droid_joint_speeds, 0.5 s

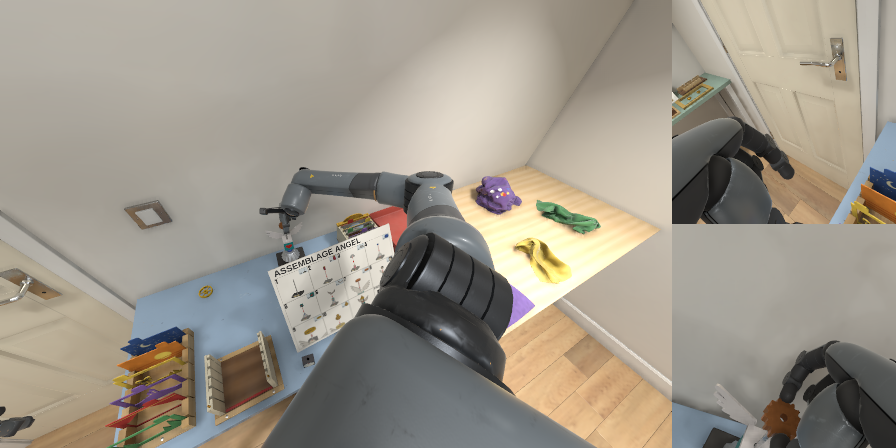R joints 19 74 -30 87 -133 51 -111, 585 -437 217, 12 15 -98, 75 -67 -1, 16, tips 18 24 108, 26 68 109, 6 45 64, -14 43 56. L joints 48 79 -51 116 -129 67 -88, 547 209 331, 11 -26 -96, -85 -52 4, 26, tips 17 -17 123, 26 -75 125, 6 -43 75, -13 -40 66. Torso joints 844. Base. Head -55 45. Camera 97 -67 802, 41 -58 -70, -82 -57 0

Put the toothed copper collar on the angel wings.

[0.00, -0.03, -0.02, -0.03, -0.03, -0.02, 0.00, 0.99, 0.000, 0.000, 0.000, 0.000, 0.000, 0.000, 0.000, 0.000, 0.000, 0.000, 0.000, 0.000, 0.00, 0.00, 0.00, 0.00, 0.00, 0.00, 0.00, 0.73, 0.000, 0.000, 0.000, 0.000, 0.000, 0.000, 0.000, 0.000, 0.000, 0.000, 0.000, 0.000, 0.000, 0.000, 0.000, 0.000, 0.00, 0.00]
